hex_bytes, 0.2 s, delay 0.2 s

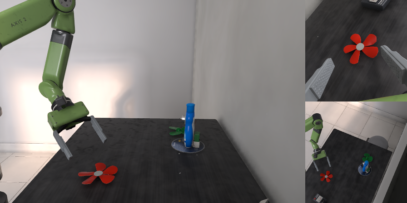R -191 312 614, 58 63 -52, -74 16 -65, 99. Camera 388, 0 28 96, 100 0 0

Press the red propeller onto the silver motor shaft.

7F180582E7F07FF7C70C5
